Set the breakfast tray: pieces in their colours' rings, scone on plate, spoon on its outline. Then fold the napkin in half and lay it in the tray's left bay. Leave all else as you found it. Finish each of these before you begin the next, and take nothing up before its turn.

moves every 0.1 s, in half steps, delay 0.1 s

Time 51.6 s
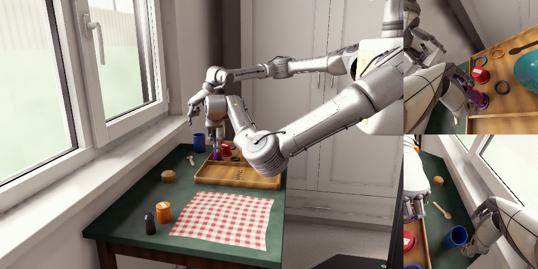C517 R492588584500600500409500459048t511507634i516595636m507547580r489544571e599535621 L511604544500600501508501400048t513481634i526417635m507417635r489456570e539574438

L485416464498486500500
L476444435500482500500
L466482413500480500500
L459508400500478500500
L459516398500478500500
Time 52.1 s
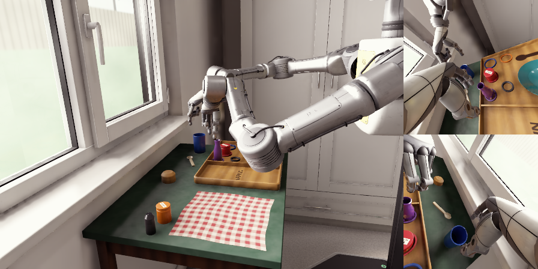C517 R492588584500600500409500459048t511507634i516595636m507547580r489544571e599535621 L504590529500600501522501403056t513485634i526413635m507413635r489457571e537572424

L459516398500478498500
L459516398498476498500
L459514400498476500500
L459514400498476500500
L459514400500476500500
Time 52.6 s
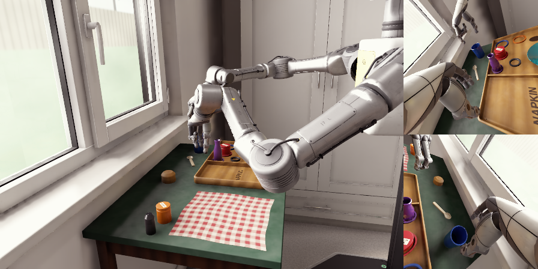C517 R492588584500600500409500459048t511507634i516595636m507547580r489544571e599535621 L493594502500600501543501410056t513485634i526413635m507413635r489457571e542574404

L459514400500476500500
L459514398498476500500
L459514400498476500500
L459514400498476500500
L461514399498476500500
